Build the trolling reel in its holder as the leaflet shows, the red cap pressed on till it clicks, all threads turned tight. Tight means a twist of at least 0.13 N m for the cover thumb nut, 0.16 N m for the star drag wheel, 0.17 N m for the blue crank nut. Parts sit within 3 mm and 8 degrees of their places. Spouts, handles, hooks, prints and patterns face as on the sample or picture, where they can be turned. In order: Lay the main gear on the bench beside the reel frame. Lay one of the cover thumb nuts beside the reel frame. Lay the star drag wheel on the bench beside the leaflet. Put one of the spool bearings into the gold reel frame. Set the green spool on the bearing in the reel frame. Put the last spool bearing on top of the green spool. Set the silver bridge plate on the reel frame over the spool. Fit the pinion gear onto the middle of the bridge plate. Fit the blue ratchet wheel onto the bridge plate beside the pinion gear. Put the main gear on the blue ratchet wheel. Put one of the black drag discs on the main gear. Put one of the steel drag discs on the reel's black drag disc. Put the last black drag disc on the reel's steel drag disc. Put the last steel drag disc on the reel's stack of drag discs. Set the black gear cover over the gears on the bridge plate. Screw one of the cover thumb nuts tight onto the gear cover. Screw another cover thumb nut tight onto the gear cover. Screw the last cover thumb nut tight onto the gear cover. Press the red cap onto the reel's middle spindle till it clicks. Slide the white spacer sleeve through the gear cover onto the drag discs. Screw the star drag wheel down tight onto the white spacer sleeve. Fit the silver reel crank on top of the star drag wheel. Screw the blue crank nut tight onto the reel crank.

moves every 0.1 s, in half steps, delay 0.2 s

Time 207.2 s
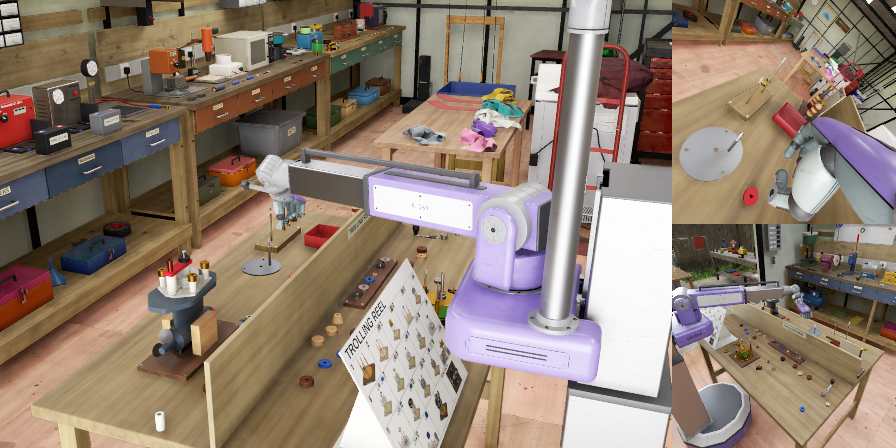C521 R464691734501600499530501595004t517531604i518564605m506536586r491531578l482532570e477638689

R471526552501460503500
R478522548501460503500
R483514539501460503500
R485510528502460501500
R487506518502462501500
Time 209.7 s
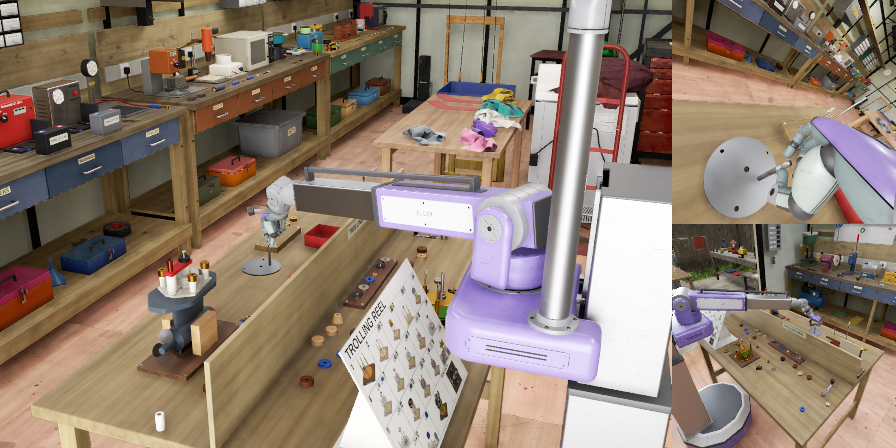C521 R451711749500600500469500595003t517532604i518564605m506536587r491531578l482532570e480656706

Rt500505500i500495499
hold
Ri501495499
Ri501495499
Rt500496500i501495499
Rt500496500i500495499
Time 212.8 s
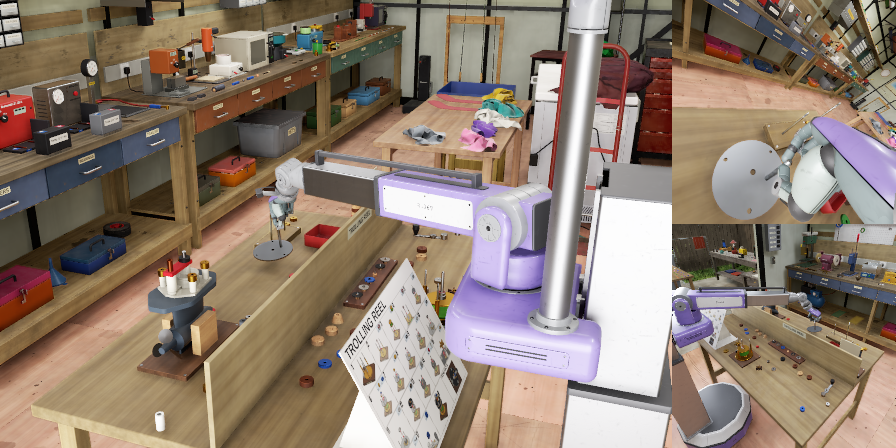C521 R457697749500600500469500595000t517538604i520554603m507532570r492529564l483531557e486644705

R574398486
R577400486
R578402487
R580404488
R581406490
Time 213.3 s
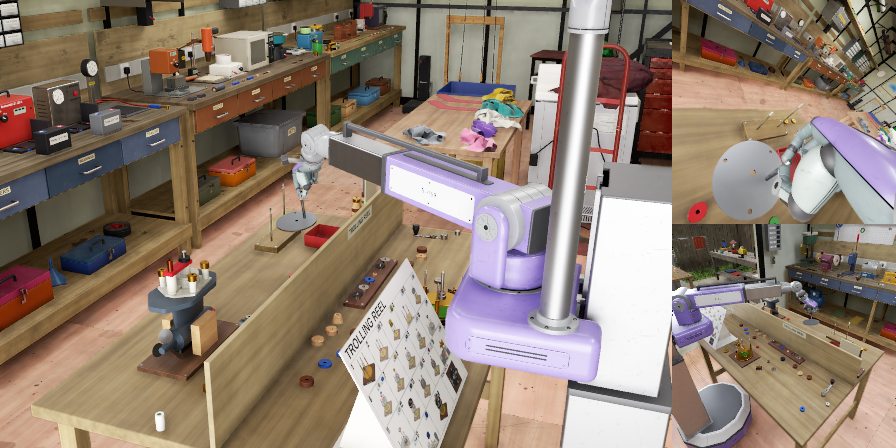C521 R477671746500600500469500595000t517538604i520554603m507532570r492529564l483531557e503623701

R581408490
R568424492
R552442492
R531468495
hold
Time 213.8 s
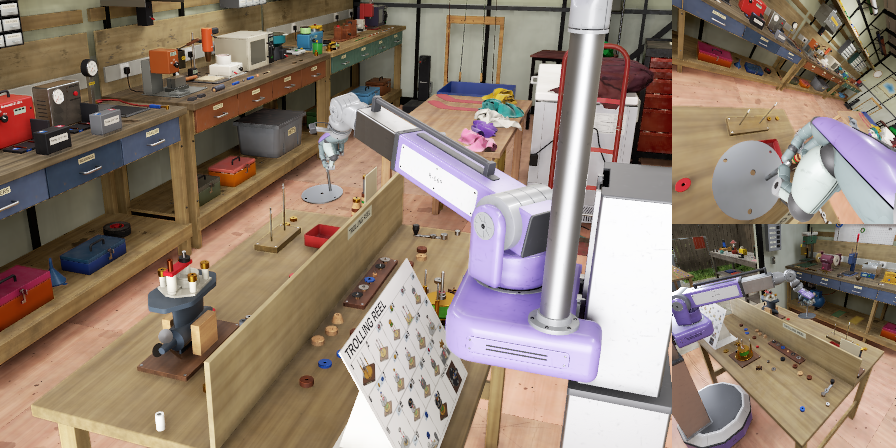C521 R496650744500600500469500595000t517538604i520554603m507532570r492529564l483531557e520605698

hold
hold
hold
B499500500
B493500500
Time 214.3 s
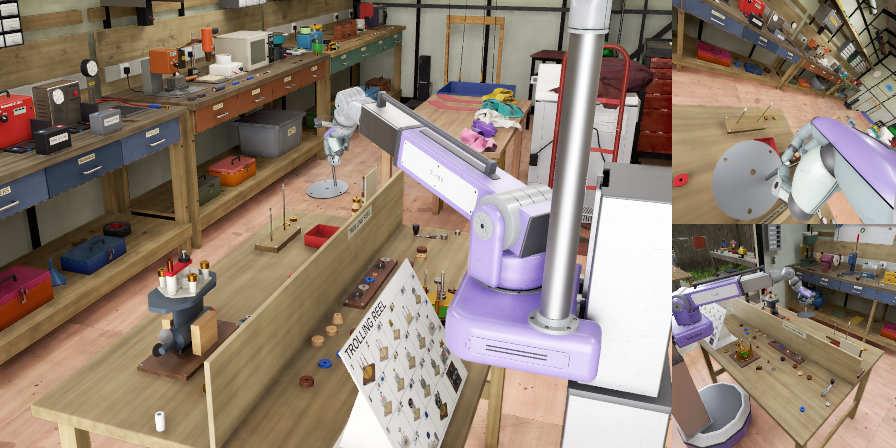C521 R498647743500600500469500595000t517538604i520554603m507532570r492529564l483531557e523602697

B480500500
B465500500
B452500500
B444501500
B438501500
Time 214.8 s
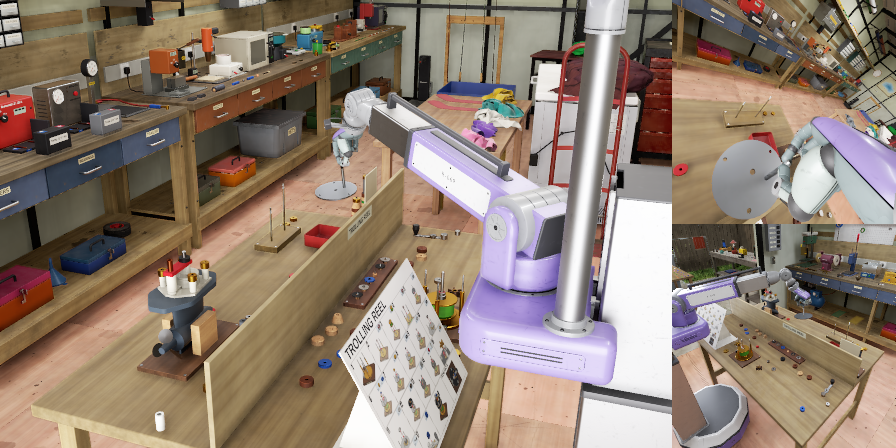C521 R507648740500600500469500595000t517538604i520554603m507532570r492529564l483531557e531602694

B436501500
B439500500
B444500500
B454500500
B465500500
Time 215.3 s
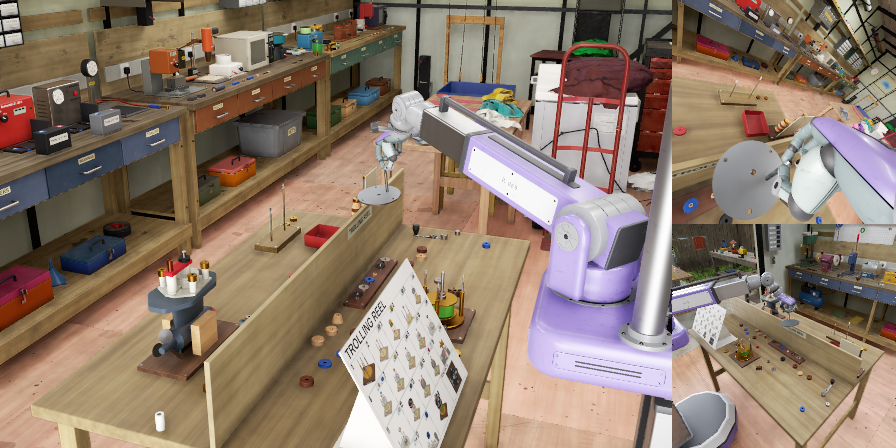C521 R534647730500600500469500595000t517538604i520554603m507532570r492529564l483531557e559602684

B480500500
B493503500
B500514500
Rt504515489i503486490 B501529500
B500544500
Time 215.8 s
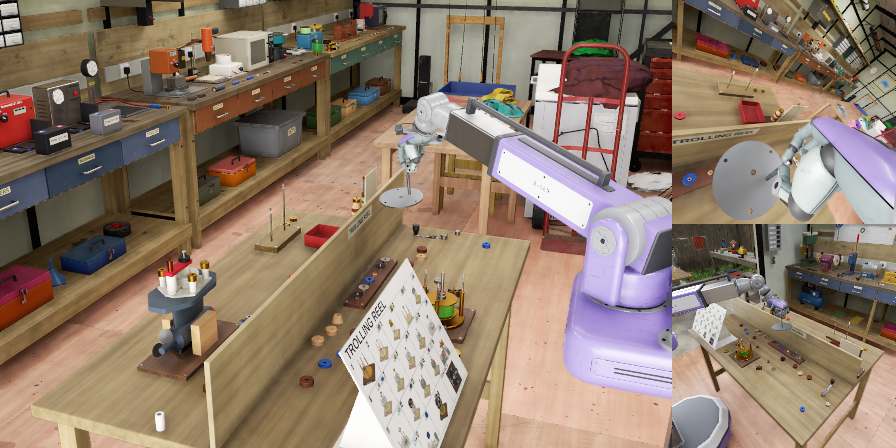C521 R549647724500600500469500595000t517538604i520554603m507532570r492529564l483531557e574602678

B500554500
B500558500
B500556500
B500548500
B500537499
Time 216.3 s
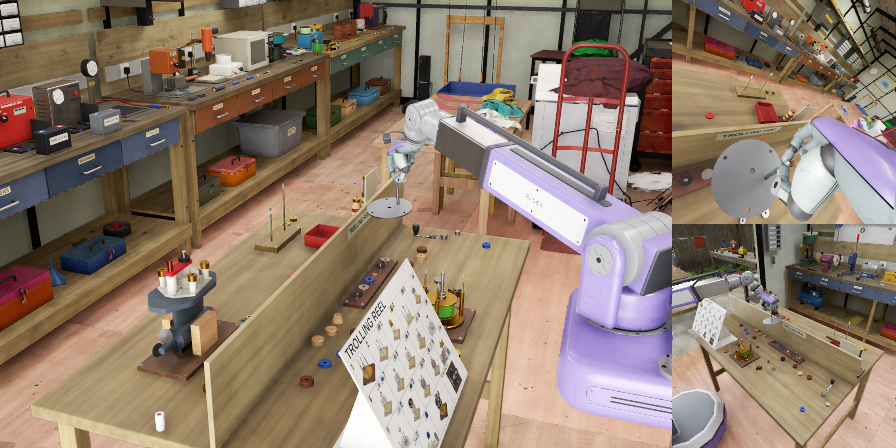C521 R539647700500600500469500595000t518538604i520554603m507532570r492529564l483531557e566602657

B500521500
hold
hold
hold
hold
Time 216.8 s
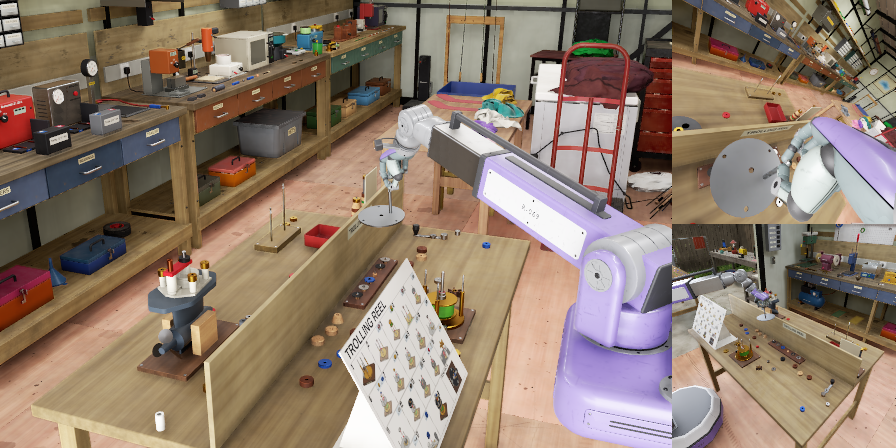C521 R535647688500600500469500595000t518538604i520554603m507532570r492529564l483531557e560602642

hold
hold
hold
R515508498499488502500
R530520493495474504500
